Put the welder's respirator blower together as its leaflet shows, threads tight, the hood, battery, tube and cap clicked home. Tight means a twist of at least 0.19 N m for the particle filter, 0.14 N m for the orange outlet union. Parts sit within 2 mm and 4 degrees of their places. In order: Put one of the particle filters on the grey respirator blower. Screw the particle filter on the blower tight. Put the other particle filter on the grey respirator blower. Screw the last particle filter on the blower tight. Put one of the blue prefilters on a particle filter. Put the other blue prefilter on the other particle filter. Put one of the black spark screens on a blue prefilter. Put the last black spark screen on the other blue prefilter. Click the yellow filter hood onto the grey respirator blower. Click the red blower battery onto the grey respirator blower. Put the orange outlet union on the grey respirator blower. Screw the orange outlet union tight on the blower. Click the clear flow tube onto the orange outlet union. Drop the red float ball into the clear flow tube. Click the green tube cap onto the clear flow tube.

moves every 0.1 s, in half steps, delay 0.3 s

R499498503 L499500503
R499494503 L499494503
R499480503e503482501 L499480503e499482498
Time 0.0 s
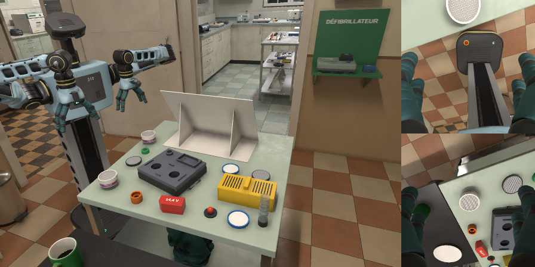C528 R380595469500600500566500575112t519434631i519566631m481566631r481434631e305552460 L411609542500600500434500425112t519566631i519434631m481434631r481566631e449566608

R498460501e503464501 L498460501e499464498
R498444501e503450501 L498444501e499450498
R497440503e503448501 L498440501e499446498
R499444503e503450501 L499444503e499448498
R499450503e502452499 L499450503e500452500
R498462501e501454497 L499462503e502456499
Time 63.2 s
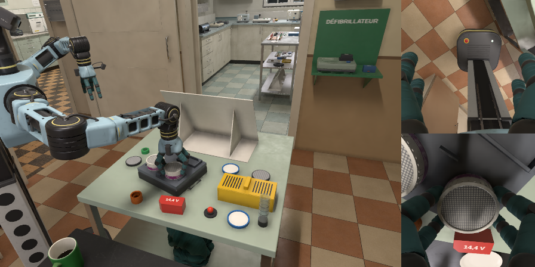C528 R466637446501600500598499482052t520466630i519535631m481534631r481466631e412572393 L365594547500600500557500418112t519566631i519434631m481434631r481566631e310549599

R498504501500604500500
R498504501500576500500
R498504501500546500500
hold
hold
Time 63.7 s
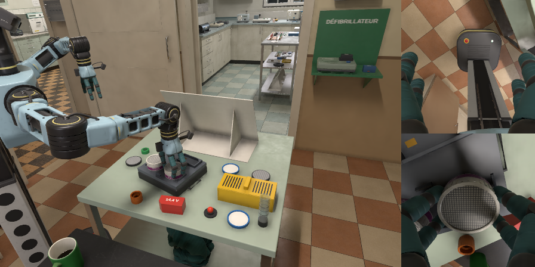C528 R466637446500600499548499412052t520466630i519535631m481534631r481466631e412571394 L365594547500600500557500418112t519566631i519434631m481434631r481566631e310549599

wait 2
Rt499524493i501460485m501461485r501538486
Rt500509499i500485498m500486498r500514498
Rt500499500i500501500m500501500r500499500
Rt500497500i500503500m500503500r500497500
Rt500495500i500504500m500504500r500495500
Rt500492500i500507500m500507500r500491500
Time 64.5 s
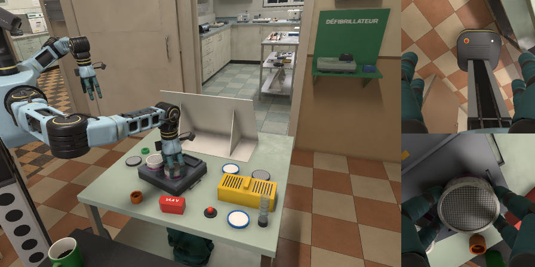C528 R466637446500600499537499407054t519466630i519536631m481536631r481466631e412571394 L365594547500600500557500418112t519566631i519434631m481434631r481566631e310549599

R497498499502502499500i500507500r500491500
R497496499t499497501i500503500m500503500r500495500
Rr500499500
Ri500499500r500501500
R498496501
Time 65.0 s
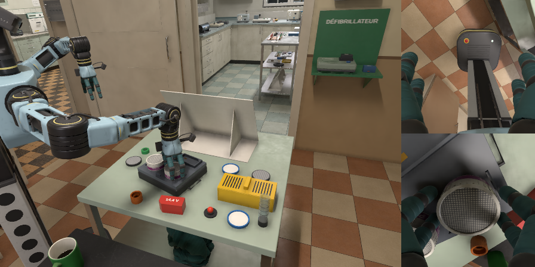C528 R467638446500600500535500406071t519457630i519544631m481543631r481456631e412571394 L365594547499600500557500418112t519566631i519434631m481434631r481566631e310549599

R498480501
R500458500
R506426493499504498500
R518406481497508493500
R545416459494518485500
R572446434492528477500
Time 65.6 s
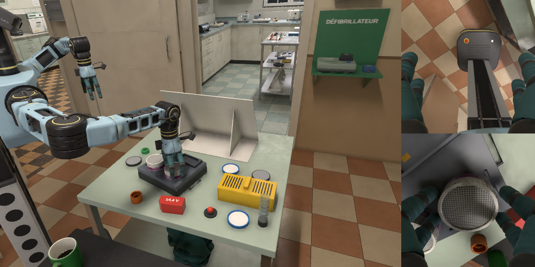C528 R467634446500600500535500406070t518457631i519543631m481543631r481456631e411570393 L365594547499600500557500418112t519566631i519434631m481434631r481566631e310549599

R590482417492536471500
R600508409492540466500
R602522408493540464500
R603528407495540463500
R603530405498538460500
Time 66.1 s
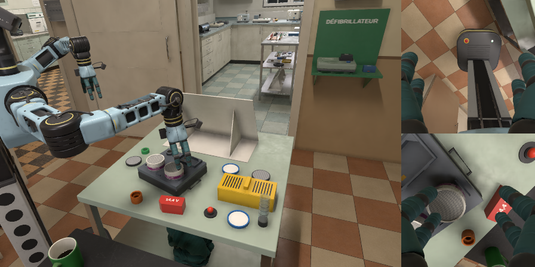C528 R479622435512599495518493402070t518457631i519543631m481543631r481456631e411569392 L365594547500600500557500418112t519566631i519434631m481434631r481566631e310549599

R603530405500538459500
R603530405500538459500
R602530408501536458500
R597534412502534460500e524512531
R588538420503530462500e528514538
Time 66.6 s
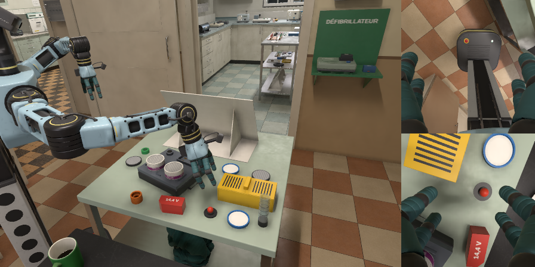C528 R500627418532594488491490401070t518457631i519543631m481543631r481456631e412571393 L365594547500600500557500418112t519566631i519434631m481434631r481566631e310549599

R563540440502522471500
R540538461502514480500
R517528479
hold
hold
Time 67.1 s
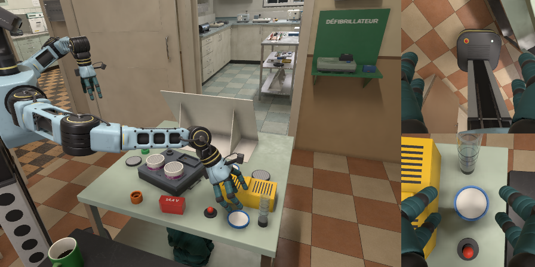C528 R520635400551583480465499406070t518457631i519543631m481543631r481456631e418574401 L365594547500600500557500418112t519566631i519434631m481434631r481566631e310549599

hold
hold
R496514502t500492500i500507500m500507500r500493500
R496530502499500498500
R496544502
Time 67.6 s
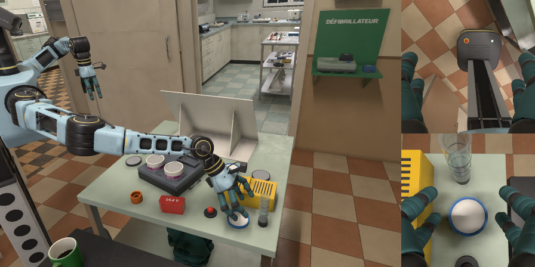C528 R522638398554582479464500407070t518457631i519543631m481543631r481456631e418575402 L365594547500600500557500418112t519566631i519434631m481434631r481566631e310549599

R496548502
R496544502499498498500
R496536502
R496522500
hold
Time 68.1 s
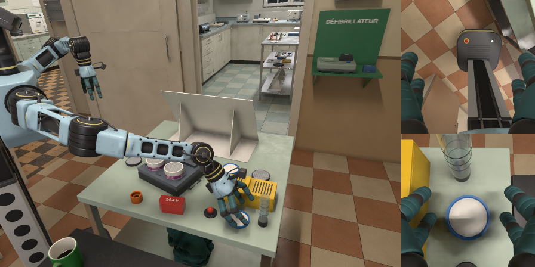C528 R522646398554581479464500407084t518449631i519550631m481550631r481450631e419578404 L365594547499600500557500418112t519566631i519434631m481434631r481566631e310549599

hold
hold
R498496501
hold
hold
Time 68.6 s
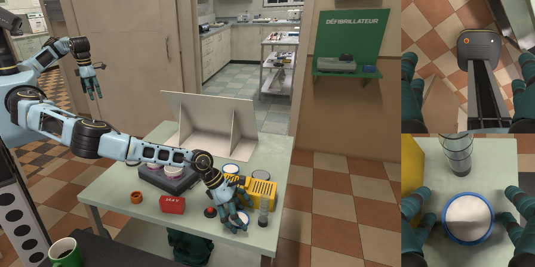C528 R522650398555581479465500407085t518449631i519550631m481550631r481450631e419579405 L365594547499600500557500418112t519566631i519434631m481434631r481566631e310549599

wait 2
R496498502t500505500i500494500m500494500r500506500
R496500502t500511500i500487500m500488500r500512500
Rt500511500m500488500r500512500
R496496500t500503500i500494500m500494500r500506500
R496474500t500513498i500479497m500478497r500523497
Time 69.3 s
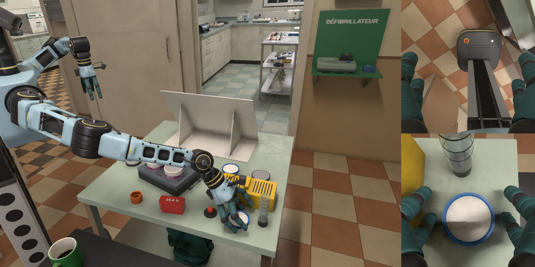C528 R522650398555581479464500407079t518452631i519547631m481547631r481453631e419579405 L365594547499600500557500418112t519566631i519434631m481434631r481566631e310549599

R494446501t500525495i500462489m500459489r500542489
R483410507495490509500t500532491i500453480m500448479r500553479
R463388516490474517500t500491501i500515502m500497500r500503500
R431394532482446534500i500531508m500496500r500503500
R402414545475422548500r500504500
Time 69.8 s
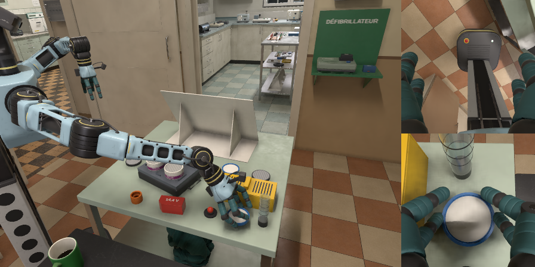C528 R522645398555581479465500406020t518478628i519514626m481540631r481461631e419578404 L365594547499600500557500418112t519566631i519434631m481434631r481566631e310549599

R381444556473402558500t500493501m500494500r500506500
R372464562475390559500m500493500r500507500
R372476567484384557500m500492500r500508500
R374480570492380556500r500509500
R376480576499378553500m500491500r500510499
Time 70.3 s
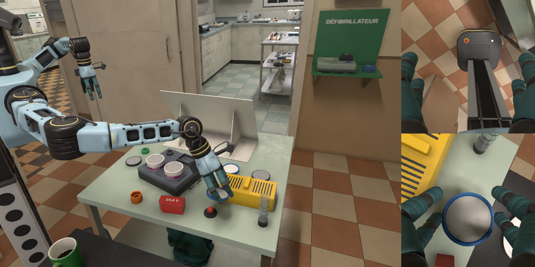C528 R505628406539591487512481402056t518463631i519536631m481541631r481459631e411571393 L365594547499600500557500418112t519566631i519434631m481434631r481566631e310549599

R381480582506376550500m500490500
R386482589515376544500r500511499
R392484593522376541500m500488499r500511499
R398484601531376537500r500512499
R402484606539378533500m500487499
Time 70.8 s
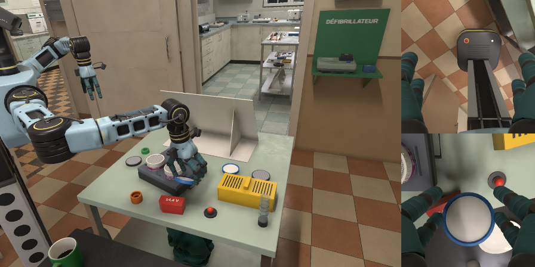C528 R478624424504600504590498456058t518463631i519537631m481541631r481460631e406570388 L365594547499600500557500418112t519566631i519434631m481434631r481566631e310549599

R407484612548380529500m500486499r500513499
R411484615555382526500r500514499e531498530 Le500502500
R414488614562388521500m500485499
R420496607564398516500r500515499
R436510584553422512500m500484498r500516499
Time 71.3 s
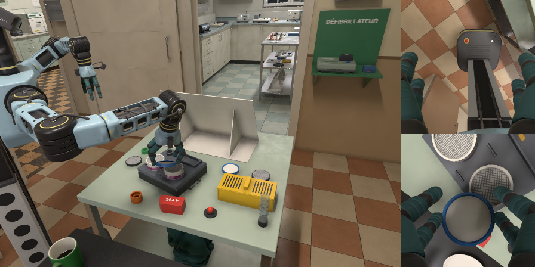C528 R457621446471594520589518543058t518463631i519537631m481540631r481460631e410570391 L365594547499600500557500418112t519566631i519434631m481434631r481566631e310549599

R454522559539448509500m500483498
R474522531522472506500r500517498
Rm500482498r500518498
R493504505
R496500502502500499500m500481498r500519498
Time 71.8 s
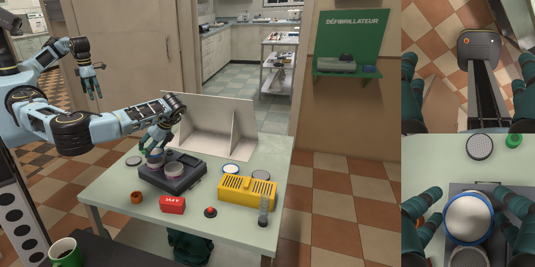C528 R445622462451582529553502585058t518463631i519537631m481540631r481460631e414571396 L365594547499600500557500418112t519566631i519434631m481434631r481566631e310549599

R496498502r500520498
Rm500480497
R496502502r500521497
R498510501503500501500m500479497
R498520501r500522497
R498528501m500478497r500523497
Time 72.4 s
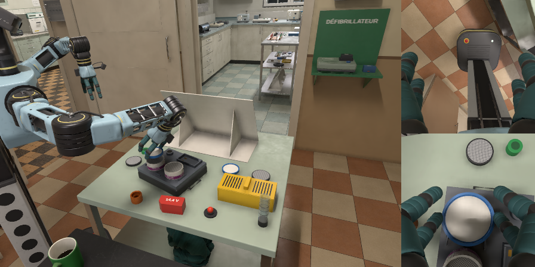C528 R445623462450582530552500586058t518463631i519537631m481540631r481460631e414571396 L365594547499600500557500418112t519566631i519434631m481434631r481566631e310549599

R496530502
R496526502m500477496r500524496
R496518502
Rm500476496r500525496
hold
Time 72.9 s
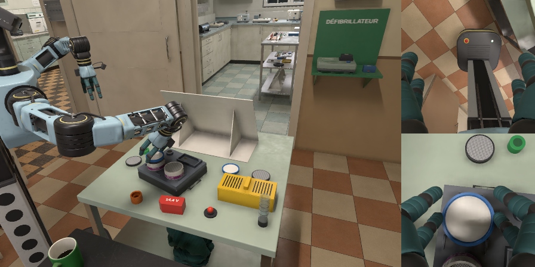C528 R445629463450581531552500586058t518463631i519537631m481540631r481460631e415572397 L365594547499600500557500418112t519566631i519434631m481434631r481566631e310549599

Rr500526495
Rm500475495
Rr500527495
Rt500493500i500507500m500481497r500521497
Rt500486500i500514500m500489500r500513500
Rt500488500m500490500r500511500
Ri500508500m500492501r500509501
Rm500494501r500507501
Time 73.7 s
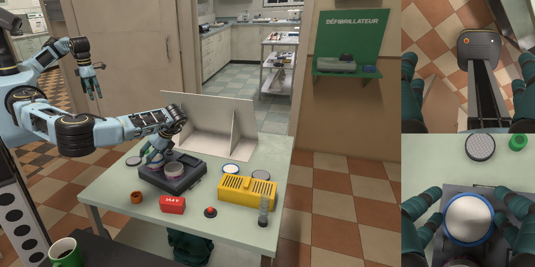C528 R445630463450581531552500586061t518461631i519538631m481540631r481460631e415572397 L365594547499600500557500418112t519566631i519434631m481434631r481566631e310549599

Rm500495501r500505501
Rm500497501r500503501
Rm500499500r500501500
Rm500501500r500499500
Rm500502500r500498500
Rm500504500r500497500
Rm500506499r500495499
Rm500507499r500493499
